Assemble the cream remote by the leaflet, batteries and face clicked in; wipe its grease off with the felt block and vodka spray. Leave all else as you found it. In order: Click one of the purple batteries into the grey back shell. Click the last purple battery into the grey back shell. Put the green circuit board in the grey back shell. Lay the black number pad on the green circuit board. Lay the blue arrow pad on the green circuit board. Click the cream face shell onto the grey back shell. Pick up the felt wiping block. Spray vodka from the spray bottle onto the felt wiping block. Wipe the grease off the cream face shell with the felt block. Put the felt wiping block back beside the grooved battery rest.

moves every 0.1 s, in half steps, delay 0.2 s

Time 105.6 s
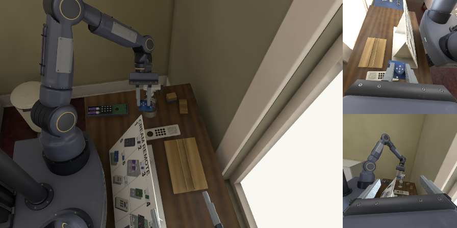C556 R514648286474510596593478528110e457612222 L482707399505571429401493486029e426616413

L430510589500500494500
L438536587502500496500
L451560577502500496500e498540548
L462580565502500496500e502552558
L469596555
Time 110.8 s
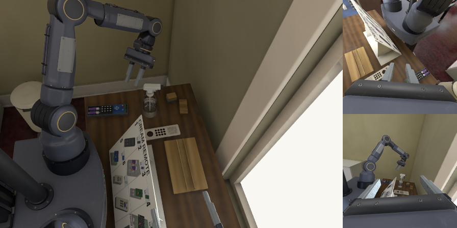C556 R514648286474510596593478528110e457612222 L476699412466571438413500549032e434622418

L549532477500540500500
L548540478500538500500
L548548475500538497500
L549558477501538499500e574556500
L549570477500540500500
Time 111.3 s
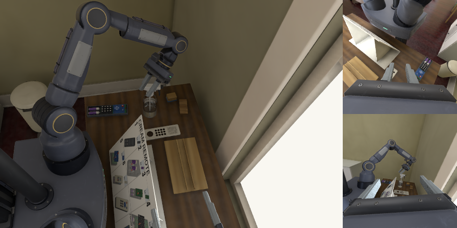C556 R514648286474510596594478528110e457612222 L490708405445571456437500578032e452632419

L548582478500538500500
L546594479501536499500
L540602482501530499500
L532604487500524500500
L524606491499520499500
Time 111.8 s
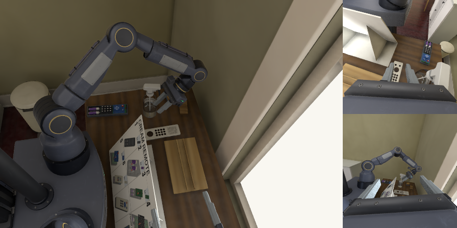C556 R514648286474510596594478528110e457611222 L502727400434571475464500593032e473650416

L516602494500514497500
L512590495500510497500e529570490
L504564499
L500540500
L497516500501500499500
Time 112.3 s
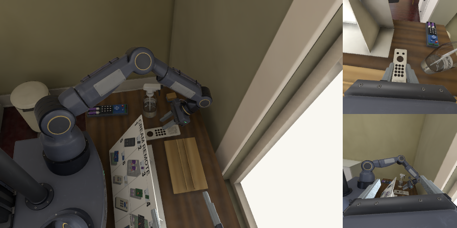C556 R514648286474510596594478528110e457612222 L507753398431571484477500597032e483669412

L499502499
hold
hold
L494504500500500500536
L492510500
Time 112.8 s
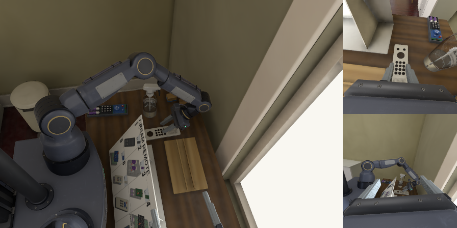C556 R514648286474510596593478528110e457612222 L507756398432571484477500597032e483670412

L487516501
L484520501
L483524499
L487526498
L490522498
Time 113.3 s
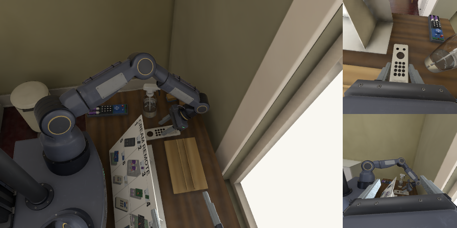C556 R514648286474510596593478528110e457612222 L505760398431571484477500597063e483671413

L494518500
L497516500
L499512501
hold
hold
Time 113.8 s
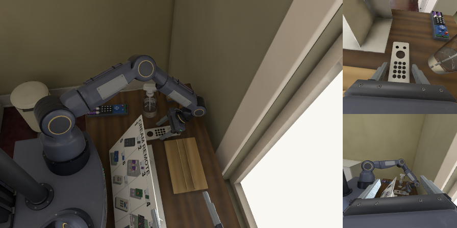C556 R514648286474510596593478528110e457612222 L503766398431571484477500597068e483674413

L499500499
hold
hold
hold
L497498500500500500479
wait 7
